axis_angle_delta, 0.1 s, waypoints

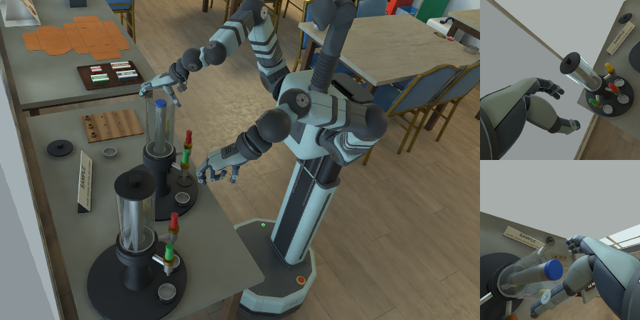R 538 -201 1181, 0 -1 -100, 74 -67 0, 81, tips 12 -24 95, 18 106 93, 3 104 96, -11 103 94. L 571 277 1286, -1 -1 -100, -93 37 1, 55, tips 13 -5 104, 20 -73 105, 6 -73 106, -8 -34 55. Base. Camera 928 827 1939, -45 -60 -66, -87 47 16

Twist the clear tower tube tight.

right position: -0.5 -0.2 0.1; rotation: 0.01 0.00 1.00 52.6; gripper: 8.0; thumb: 0.1 0.0 0.0; index: 0.0 -0.3 0.3; middle: 0.0 -0.1 0.1; ring: 0.0 0.0 0.0
left position: -0.1 -0.2 0.1; rotation: 0.42 -0.74 -0.53 0.6; gripper: 5.5; thumb: 0.0 0.0 0.0; index: 0.0 0.0 0.0; middle: 0.0 0.0 0.0; ring: 0.0 0.0 0.0
base: 0.0 -0.1 0.0
